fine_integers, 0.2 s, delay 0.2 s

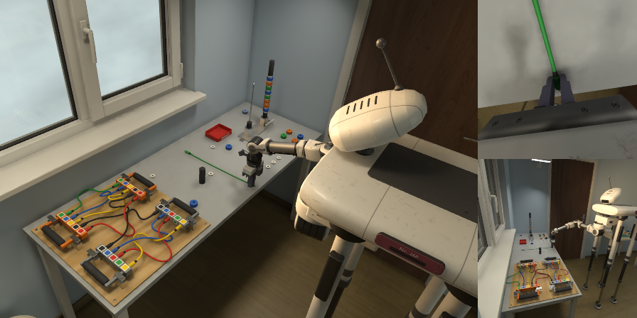R 681 -352 12, 0 0 -100, 2 -100 0, 12. Base. Camera 7 824 1155, 43 -68 -60, -81 -59 7
68127,-35205,1202,31414,267,-42,1230,0,0,0

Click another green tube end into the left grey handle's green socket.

68926,-35185,9034,31403,286,-108,28,1,-4,0
